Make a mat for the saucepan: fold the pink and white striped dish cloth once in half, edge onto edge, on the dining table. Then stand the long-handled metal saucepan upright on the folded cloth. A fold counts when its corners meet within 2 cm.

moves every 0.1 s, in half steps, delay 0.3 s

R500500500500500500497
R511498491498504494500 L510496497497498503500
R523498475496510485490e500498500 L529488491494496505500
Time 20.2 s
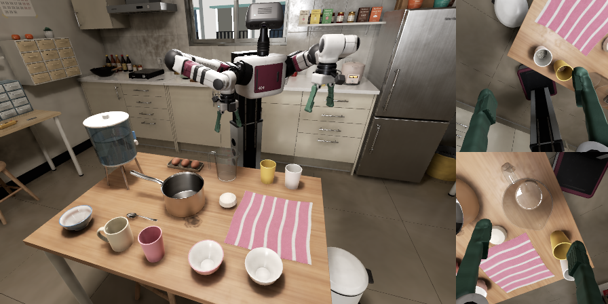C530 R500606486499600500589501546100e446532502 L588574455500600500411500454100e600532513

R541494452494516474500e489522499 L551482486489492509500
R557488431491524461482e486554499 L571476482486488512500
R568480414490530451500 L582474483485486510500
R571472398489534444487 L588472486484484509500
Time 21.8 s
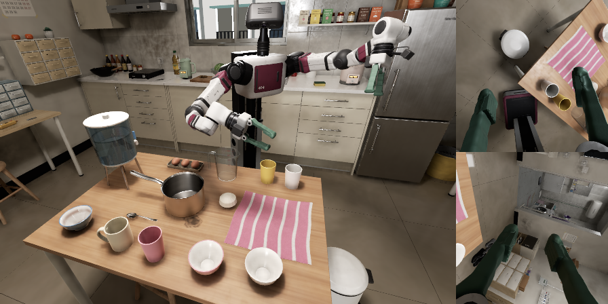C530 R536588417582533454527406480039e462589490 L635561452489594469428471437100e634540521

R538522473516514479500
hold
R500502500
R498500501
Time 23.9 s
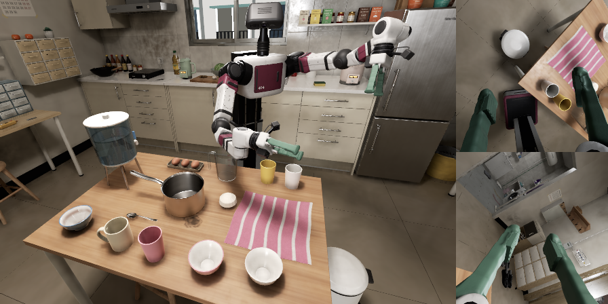C530 R554588396576496435453427450034e492604486 L634561452490594469428471437100e634540521

R561546480590516395500
R583580493599514406500
R591604509594516434500
R580614524580516474500
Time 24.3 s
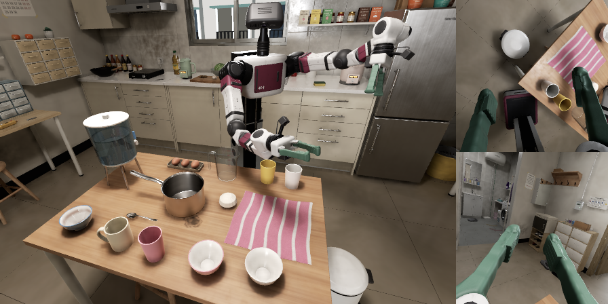C530 R564586388555484418419515443034e510607488 L635561452490594469428471437100e634540521

R558614535569516510500
R536606543558512535500
R520596551552504546500
R510586562548500548500
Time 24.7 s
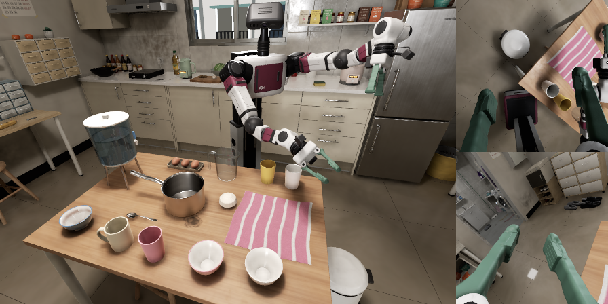C530 R582608391543522412431571484034e530606493 L635561452490594469428471437100e634540521

R505572571546496548500
R500556578543494545500
R498544578540492542500
R495532572537492537500
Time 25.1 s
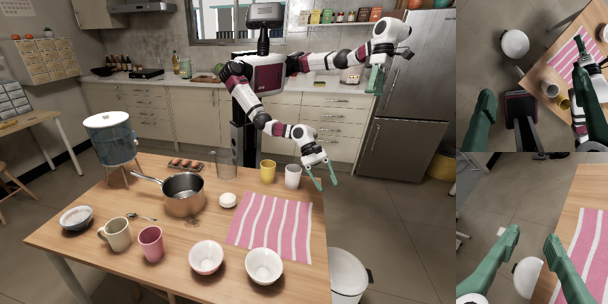C530 R586629403525564428411546509034e541601495 L635561452490594469428471437100e634539521

R493522566531492531500
R491514555526494525500
R492508541518496519500
R494504526513496512500
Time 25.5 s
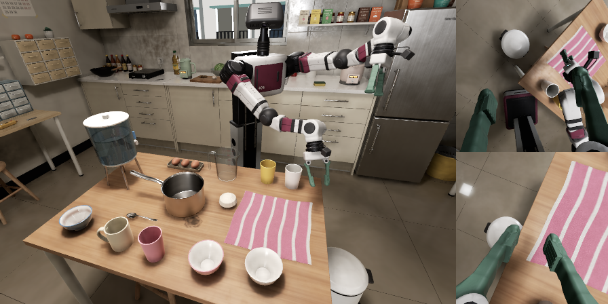C530 R586637418509585448402517512034e548597497 L635561452489594469428471437100e634539521

R496502514508498506500
hold
hold
R500500500
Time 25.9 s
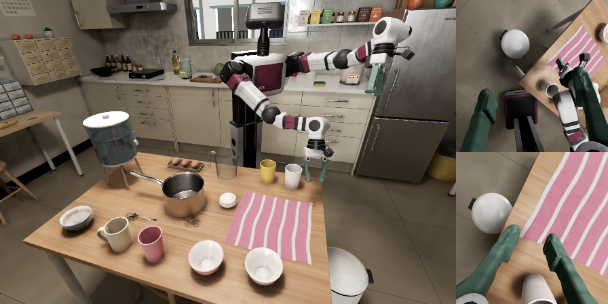C530 R585640428497593462400500509034e551595497 L635561452489594469428471437100e634539521

hold
hold
hold
R498500501
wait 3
R500508500e500508500 L500508500e500510500
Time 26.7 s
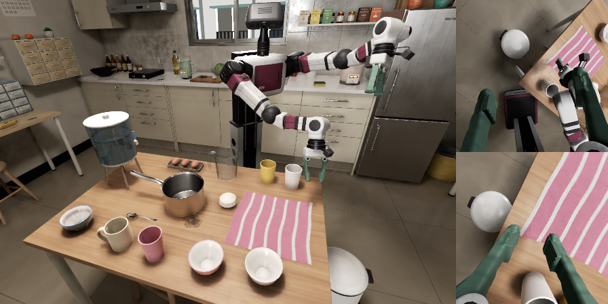C530 R584640428497593463400500509034e551594497 L635561452489594469428471437100e634540521

R500522500e500524500 L500522500e500524500
R500538500e500538500 L500538500e500540500
R500546500e500542500 L500546500e500548500
R500550500e500542500 L500550500e502552499
R500544500e500540500 L500544500e500546500
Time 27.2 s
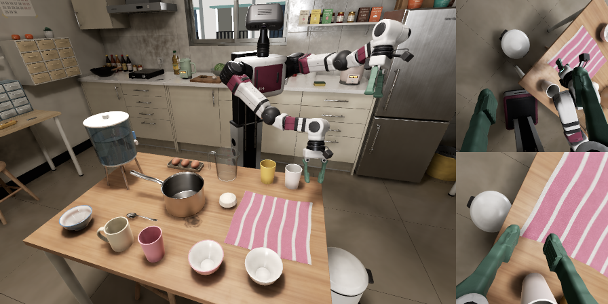C530 R584642428497593463400500509034e551597497 L635564452490594469428471437100e634542521

R500532500e500538500 L498532501e497534500
R500514500e502528499 L498514501e497516500
hold
hold
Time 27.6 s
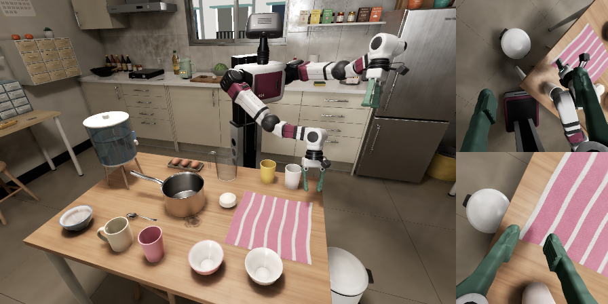C530 R584653428496593463400500509034e551606498 L635574452489594469428471437100e634553521

hold
L500502500
R500504500
R503518503
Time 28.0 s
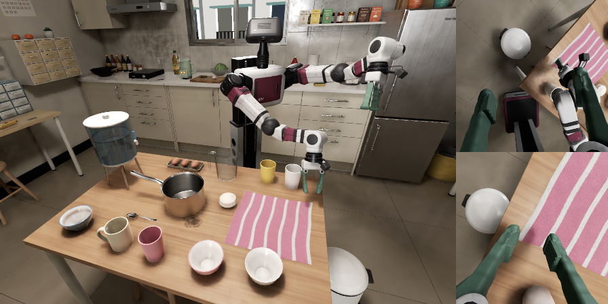C530 R584654428497593463400500509034e551610497 L635576452490594469428471437100e634554521

R504534507
R505548509500498500500
R506554508
R505548506
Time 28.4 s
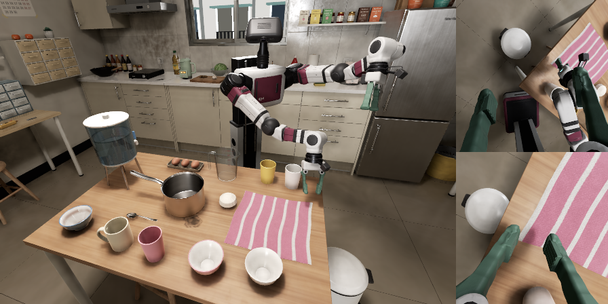C530 R585656428497593463400500510034e551610498 L635576452489594469428471437100e634554521

R503538503
R501532502
R500528500
R500518500
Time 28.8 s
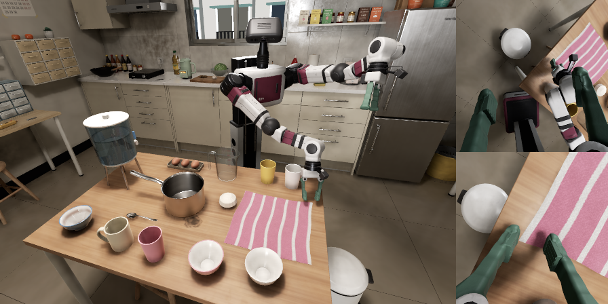C530 R586667430497593463400500509034e551610499 L635576452490594469428471437100e634554521

hold
R498514501502500499490
hold
hold
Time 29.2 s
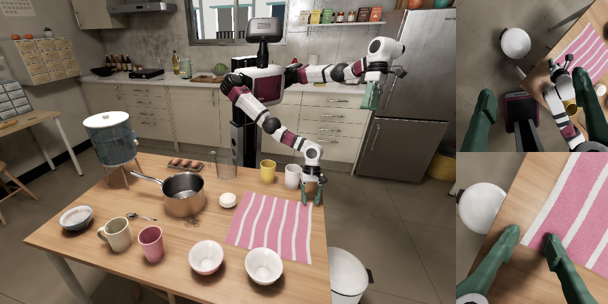C530 R586671430496592462400500509034e552608498 L634576452490594469428471437100e634554521

hold
hold
hold
hold
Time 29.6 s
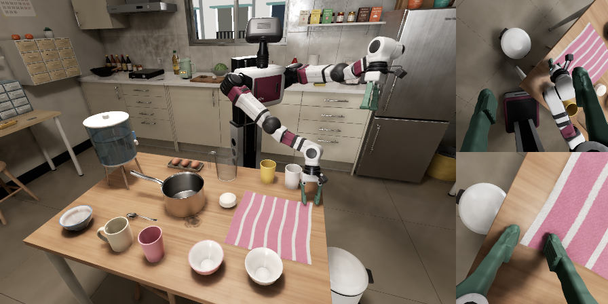C530 R586671430496592462400500508034e552608498 L634576452490594469428471437100e634554521

hold
R501512502502500499490
R501512502502500499490
R501512502502500499490
hold
R501512502502502499490
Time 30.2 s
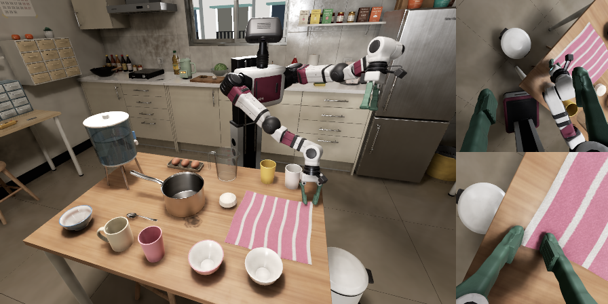C530 R586671430496592462400499508024e552608498 L634576452490594469428471437100e634554521

R500510500502502499493
R500510500502500499493
R500510500502500499494
hold
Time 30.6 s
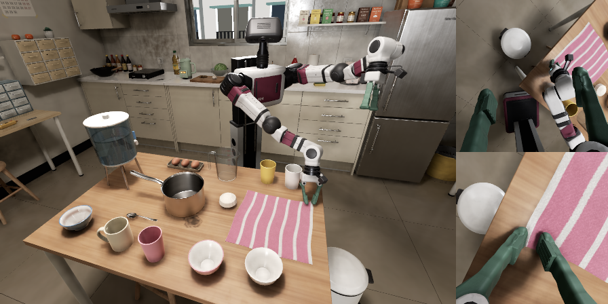C530 R586672430496592462400499509014e552608498 L634576452490594469428471437100e634554521

R501508502
hold
hold
R498508501502500499495
hold
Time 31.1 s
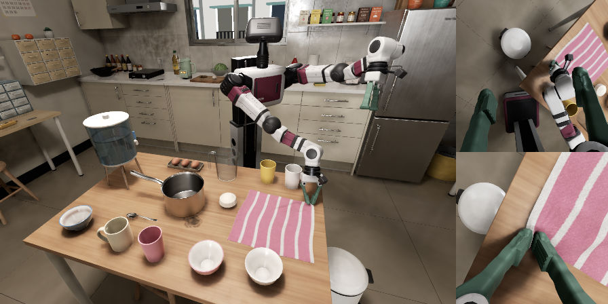C530 R586672430496593462400500509002e553608498 L634576452490594469428471437100e634554521

hold
hold
hold
hold
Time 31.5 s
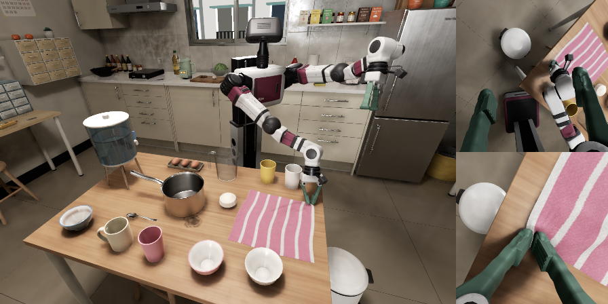C530 R586672430497593462400500509001e552608498 L634576452490594469428471437100e634554521

R494496502509506498500
R485482504519512492500
R477464507528512484500
R469454513536508480500
R460450518537502476500
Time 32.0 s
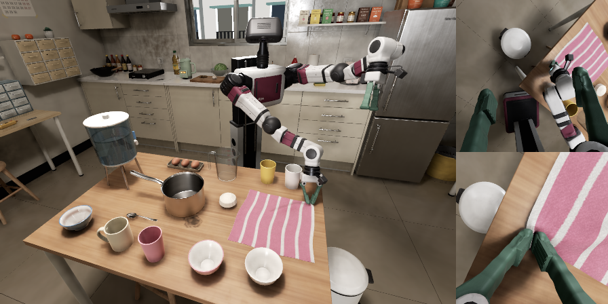C530 R586672430497594465401500511001e552608497 L634576452489594469428471437100e634554521

R451450520536494475500
R447458518532488473500
R449468517526484472500
R447476518524482472500
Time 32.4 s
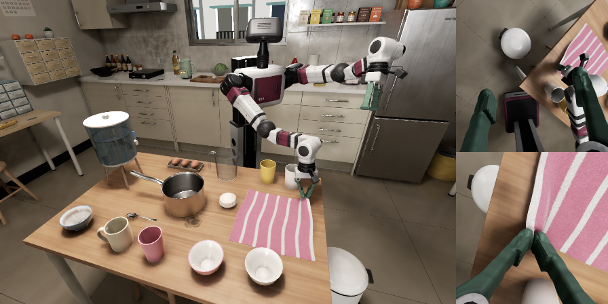C530 R580664432506599485402509518001e544612492 L635576452489594469428471437100e634554521

R443480519523484475500
R442486518523486475500
R443492516524490472500
R439498520525496474500
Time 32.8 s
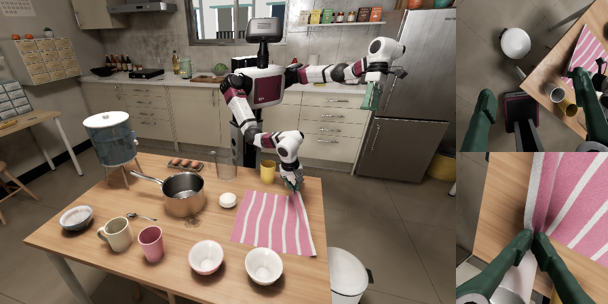C530 R568655437529595510405528512001e527616487 L635576452489594469428471437100e634554521

R432504521525500474500
R426510521524508472500
R425512519518516472500
R426518518502520477500
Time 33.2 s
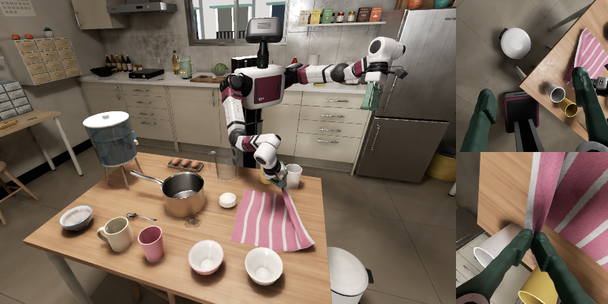C530 R557653440543586526410542510001e509618483 L635576452489594469428471437100e634554521

R431522514489522483500
R445520512482520491500
R464516510483514496500
R483510504490508498500
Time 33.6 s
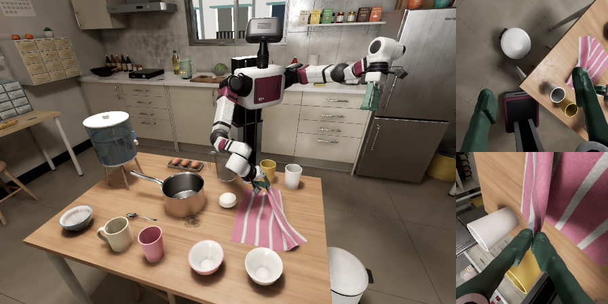C530 R539657445563571530423558525001e486619488 L634576452489594469428471437100e634554521

R497504500497502500500
hold
hold
hold
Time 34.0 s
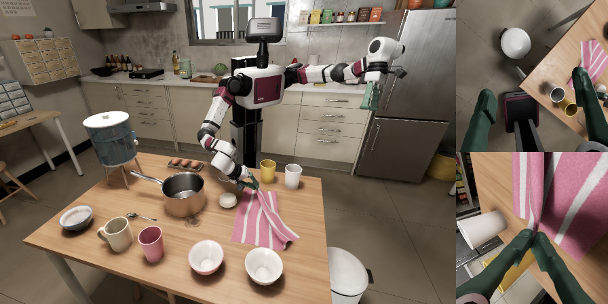C530 R530660447569571515428565527001e472621498 L634576452489594469428471437100e634554521

hold
R490508513502496499500
R481516524502492499500
R478520529503490497500
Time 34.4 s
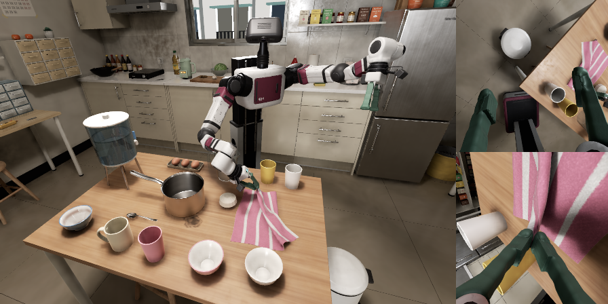C530 R530660446569571515428564526001e472621498 L635576452489594469428471437100e634554521

R476520531503490497500
R475520532503490497500
R476522531503490497500
R479520528503490497500
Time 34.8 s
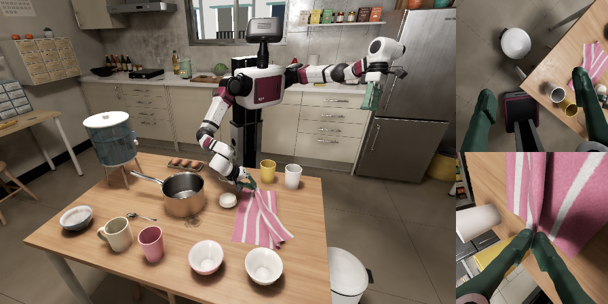C530 R527663451569570519427565524001e470621500 L635576452489594469428471437100e634554521

R484516524502492499500
R490508513502494499500
hold
hold
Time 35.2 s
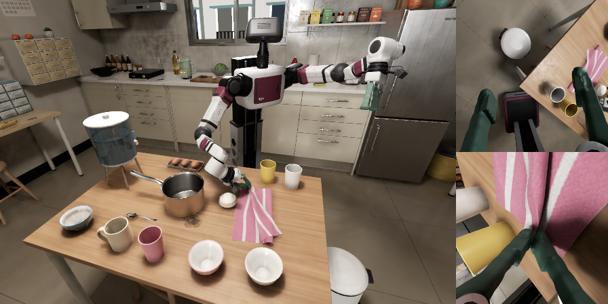C530 R522668457568568526427566520001e467621503 L634576452489594469428471437100e634554521

hold
hold
R505480509500494503500
R510462515498484504500
